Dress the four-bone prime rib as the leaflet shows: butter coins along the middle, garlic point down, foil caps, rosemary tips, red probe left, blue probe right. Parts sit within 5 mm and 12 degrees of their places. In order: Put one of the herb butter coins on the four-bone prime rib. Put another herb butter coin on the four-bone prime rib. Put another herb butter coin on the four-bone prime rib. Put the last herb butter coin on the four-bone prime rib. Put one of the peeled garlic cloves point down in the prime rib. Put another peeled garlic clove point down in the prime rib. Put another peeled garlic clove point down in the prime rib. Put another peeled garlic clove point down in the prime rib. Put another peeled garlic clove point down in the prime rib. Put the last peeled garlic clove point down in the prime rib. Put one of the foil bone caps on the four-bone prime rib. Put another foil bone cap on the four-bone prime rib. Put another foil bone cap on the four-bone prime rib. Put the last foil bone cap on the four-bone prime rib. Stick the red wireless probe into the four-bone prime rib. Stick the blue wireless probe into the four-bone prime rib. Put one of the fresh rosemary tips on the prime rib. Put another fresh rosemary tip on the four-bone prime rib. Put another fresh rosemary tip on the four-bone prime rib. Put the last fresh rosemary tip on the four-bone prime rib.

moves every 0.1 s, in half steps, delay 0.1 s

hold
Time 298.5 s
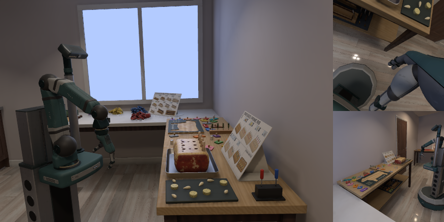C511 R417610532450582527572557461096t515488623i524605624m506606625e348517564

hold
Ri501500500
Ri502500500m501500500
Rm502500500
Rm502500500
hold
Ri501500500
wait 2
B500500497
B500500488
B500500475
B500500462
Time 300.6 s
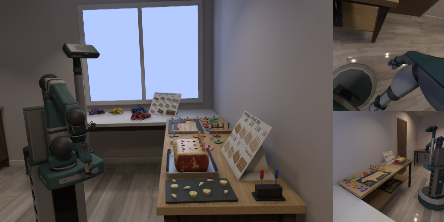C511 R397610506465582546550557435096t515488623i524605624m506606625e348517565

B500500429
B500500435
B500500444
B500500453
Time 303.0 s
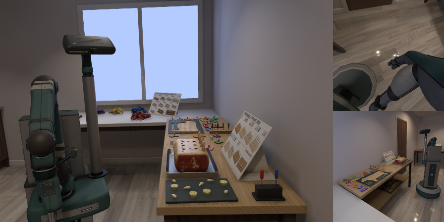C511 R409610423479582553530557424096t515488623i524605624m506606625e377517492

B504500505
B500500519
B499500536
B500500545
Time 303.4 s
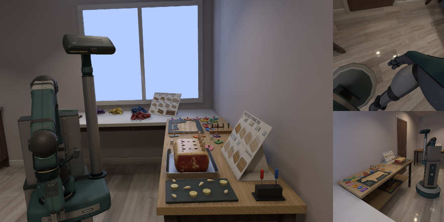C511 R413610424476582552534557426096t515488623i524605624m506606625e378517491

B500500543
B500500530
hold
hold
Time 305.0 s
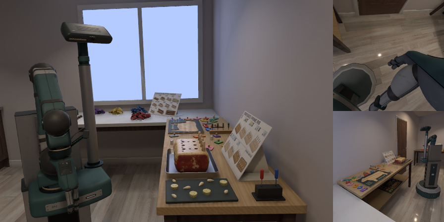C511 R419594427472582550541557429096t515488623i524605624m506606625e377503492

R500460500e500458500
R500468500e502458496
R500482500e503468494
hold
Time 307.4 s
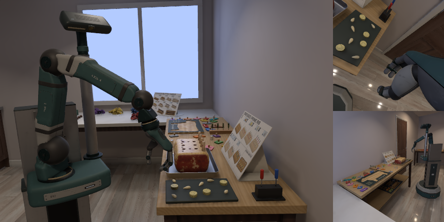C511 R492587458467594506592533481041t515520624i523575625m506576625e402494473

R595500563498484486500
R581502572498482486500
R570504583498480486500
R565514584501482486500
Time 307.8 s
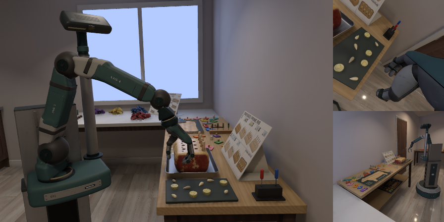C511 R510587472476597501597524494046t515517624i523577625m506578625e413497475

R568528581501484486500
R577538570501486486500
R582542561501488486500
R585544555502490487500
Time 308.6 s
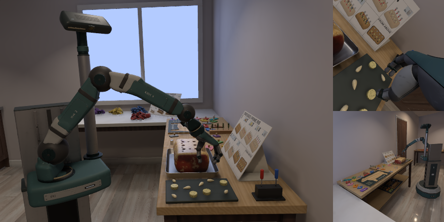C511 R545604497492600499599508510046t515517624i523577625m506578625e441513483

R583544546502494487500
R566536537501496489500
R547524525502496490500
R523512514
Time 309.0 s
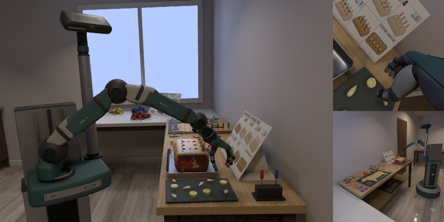C511 R560612505499600500599501514046t515517624i523577625m506578625e452525486

R507504505
hold
hold
R500520500
R499540499500500500500
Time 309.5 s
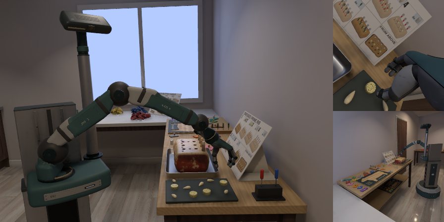C511 R561612506500600500599500514046t515517624i523577625m506578625e453526487

R499548499
R499540499
R496524498
hold
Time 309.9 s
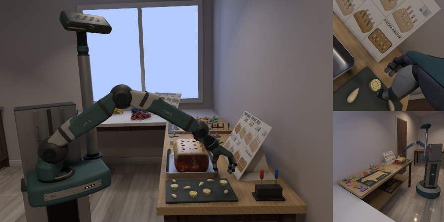C511 R561622506500600500599500514046t515517624i523577625m506578625e455529487

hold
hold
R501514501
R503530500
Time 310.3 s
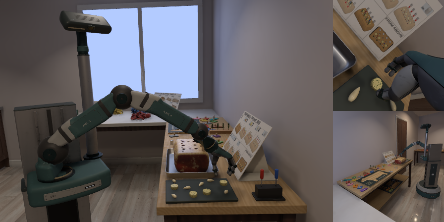C511 R561622506500600500599500514046t515517624i523577625m506578625e455529487

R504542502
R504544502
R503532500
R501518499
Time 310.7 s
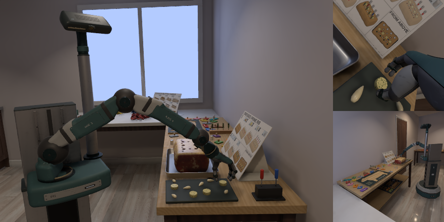C511 R562631506500600500599500514046t515516624i523577625m506578625e458534487

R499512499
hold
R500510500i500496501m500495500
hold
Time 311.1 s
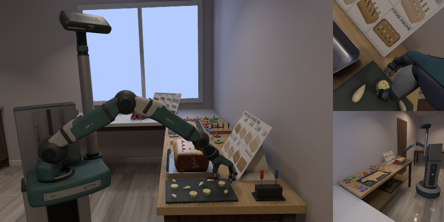C511 R561632506499600500599501514047t515516624i523577625m506577625e459535487

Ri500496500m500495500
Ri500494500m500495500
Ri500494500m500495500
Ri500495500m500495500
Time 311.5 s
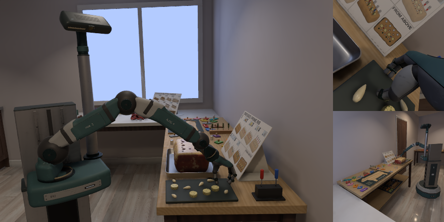C511 R562632506500600500599500514040t515516624i523571626m506571625e459535487

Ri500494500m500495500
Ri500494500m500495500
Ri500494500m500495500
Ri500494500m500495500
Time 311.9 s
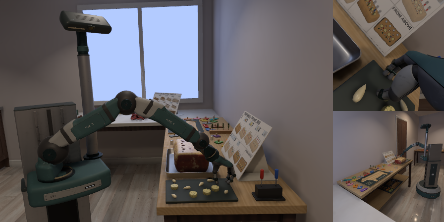C511 R562632506500600500599500514033t515516624i523564626m506565625e459535487

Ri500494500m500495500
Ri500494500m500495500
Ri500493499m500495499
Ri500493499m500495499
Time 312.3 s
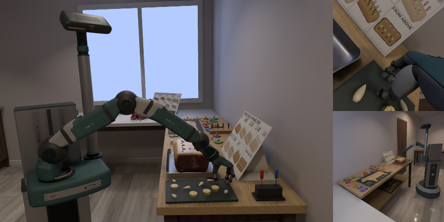C511 R562632506500600500599500514027t515516624i524557626m506559626e459535487

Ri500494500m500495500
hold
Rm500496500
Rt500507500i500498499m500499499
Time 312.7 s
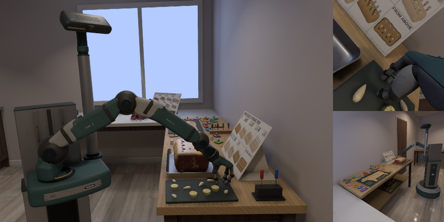C511 R562632506500600500599500514021t515516624i524551626m506553625e459535487

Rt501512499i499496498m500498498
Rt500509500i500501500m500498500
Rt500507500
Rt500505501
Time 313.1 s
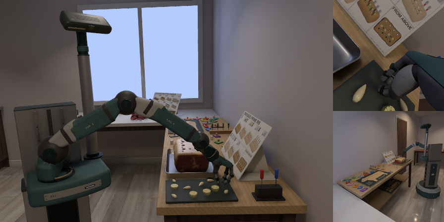C511 R562632506500600500599500514009t515526624i523549625m506551624e459535487

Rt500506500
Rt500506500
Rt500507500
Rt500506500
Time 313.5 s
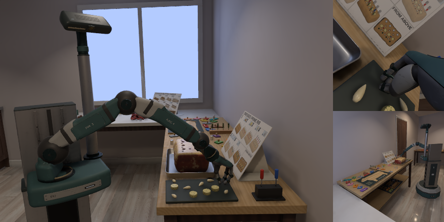C511 R562632506500600500599500514003t515532624i523551625m506550625e459535487

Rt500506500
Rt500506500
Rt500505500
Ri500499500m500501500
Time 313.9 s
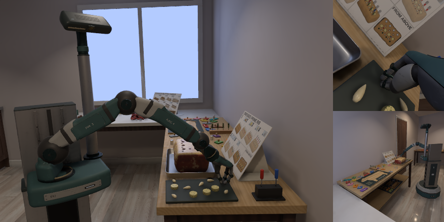C511 R562632506500600500599500514000t515539625i524551626m506550625e459535487

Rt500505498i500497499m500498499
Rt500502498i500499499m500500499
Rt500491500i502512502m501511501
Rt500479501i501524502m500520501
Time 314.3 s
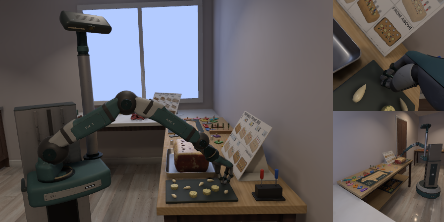C511 R562632506500600500599500514000t515540624i524552626m506552625e459535487

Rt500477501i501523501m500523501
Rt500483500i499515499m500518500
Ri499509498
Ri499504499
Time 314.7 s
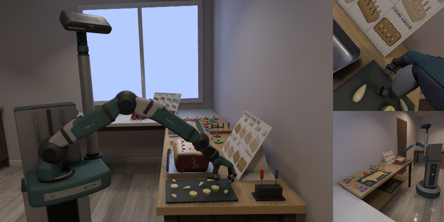C511 R562632506500600500599500514043t515518625i525575626m506576626e459535487

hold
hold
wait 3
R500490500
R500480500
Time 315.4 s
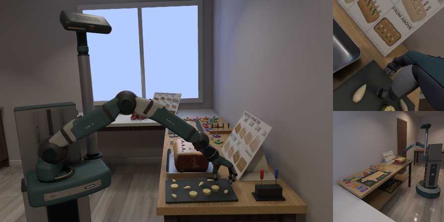C511 R562632506500600500599500514046t515517624i524577626m507577626e458534487

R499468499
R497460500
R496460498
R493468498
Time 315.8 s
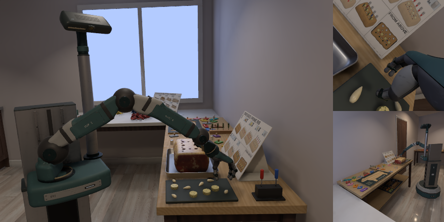C511 R561625506500600500599500514046t515517624i524577626m507577626e456530487

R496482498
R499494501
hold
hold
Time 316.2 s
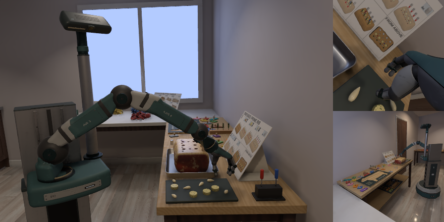C511 R561622506500600500599500514046t515517624i524577626m507577626e455529487

R486492488500502500500
R472484475500504500500
R458488460500506500500
R450498451500506500500
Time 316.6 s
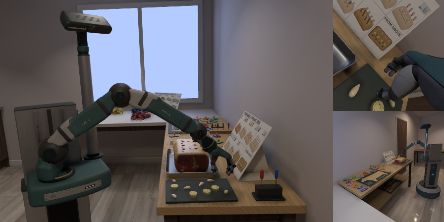C511 R557620502500600500599500513046t515517624i524577626m507577626e451524485

R457508458500506500500
R469512472500504500500
R487510485
R496504493
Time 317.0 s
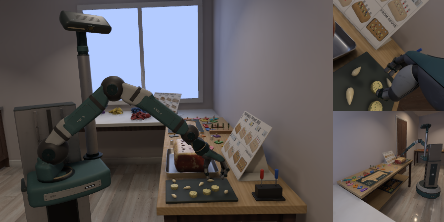C511 R549622495501600500600499509046t515517624i524577626m507577626e448519482

hold
hold
R501514499
R503530500
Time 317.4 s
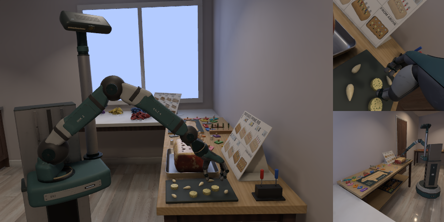C511 R549622494500600500600500509046t515517624i524577626m507577626e448520482

R504542499
R503542500
R503532500
R503520500
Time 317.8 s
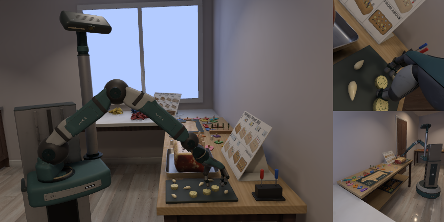C511 R549631494500600500600500509046t515517624i524577626m507577626e452524482

R500508500
hold
hold
Rt500506500i500494500m500495500
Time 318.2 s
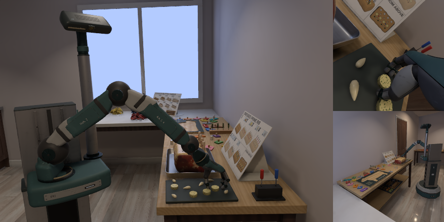C511 R550632494500600500600500509046t515517624i524577626m507577626e452525482

hold
Rt500506500i500494500m500494500
Rt500505500i500494500m500494500
Rt500504500i500494500m500494500
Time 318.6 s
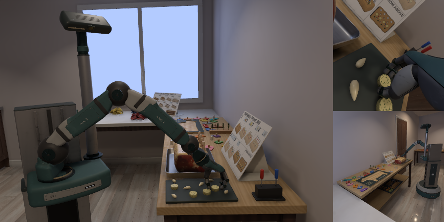C511 R550632494500600500600500509033t515523624i524570626m507571626e452525482

Rt500504500i500494500m500494500
Rt500499500i500498500m500494500
Rt500505499i499497499m500498499
Rt501510497i499495498m500497498
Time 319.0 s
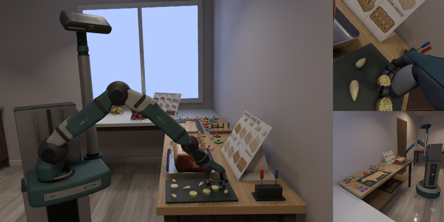C511 R550632494500600500600500509029t515523625i524566626m507566626e452525482

Rt501514497m500497498
Rt501510498m500497499
Rt500509498i499495499m500496498
Rt500509498
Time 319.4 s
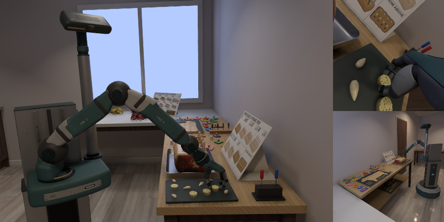C511 R550632494500600500600500509026t516526624i524566625m507567625e452525482

Ri499494499m499495498
hold
R500498500t501510498
R500486500
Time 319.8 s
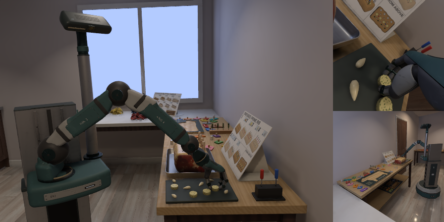C511 R550632494500600500600500509026t515526624i524566626m506566625e452525482

R500470503t501511498
R496454517500498500500
R491442535500494500500
R489432553500490500500t501511497i499494498
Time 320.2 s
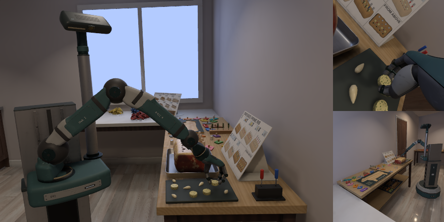C511 R549623498500600500599500511025t515526624i524566626m506566625e448520484

R487428566500488500500
R487426569501488501500t501512497
R487426572500488503500
R487426572500488500500i499493498m500495498
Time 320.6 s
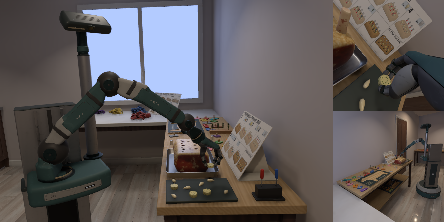C511 R546607512500600500598500520025t515526624i524566625m506567625e442514488

R486428574500488500500
R485436581500486500500
R482446587500484500500
R480458594500484500500
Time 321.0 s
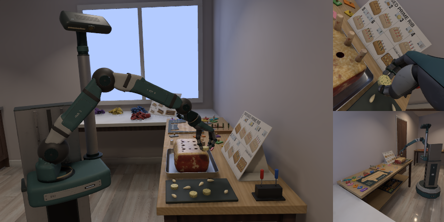C511 R543594529500600500595500530025t515526624i523566625m506566625e437511492

R481470598501484501500
R481484601501484501500
R481494604500484500500
R479498605500482500500
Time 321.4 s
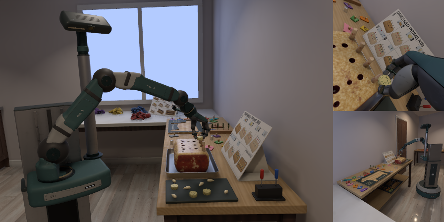C511 R539589550500600500591500541025t515526624i523566625m506566625e437513500

R478498604500484500500
R478500604500484500500
R478502604501484499500
R478504604501484499500
